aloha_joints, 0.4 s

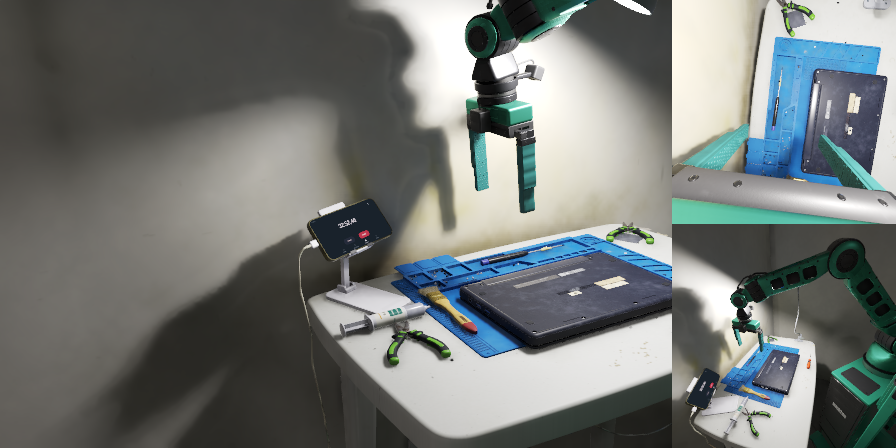R joints -67 41 -14 76 -5 62 -72, 649 540 148, 11 -4 -99, -73 -68 -5, 128. Camera -418 359 460, 86 41 -31, 41 -91 -8
[-1.176, 0.720, -0.247, 1.319, -0.084, 1.085, -1.257, 1.00]

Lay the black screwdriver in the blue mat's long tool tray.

done
